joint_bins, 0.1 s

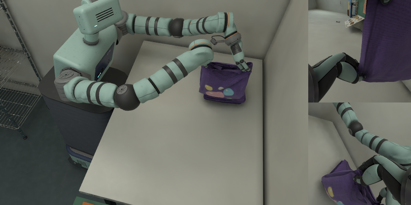R joints 119 40 -67 61 -78 82 100, 602 40 274, 27 18 -95, -21 97 13, 3, tips 13 32 104, 17 47 105, 3 48 105. L joints 104 31 -27 53 83 -85 -25, 756 74 274, 62 15 -77, -31 95 -6, 2, tips 12 -32 104, 18 -46 105, 3 -47 105. Torso joints 145. Base. Camera 676 -770 1018, -22 58 -79, 94 35 0

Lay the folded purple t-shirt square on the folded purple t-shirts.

129 124 127 119 128 131 121 0 128 128 128 128 128 128 128 128 128 129 126 128 121 125 134 122 0 128 128 128 128 128 128 128 128 128 128 128 128 128
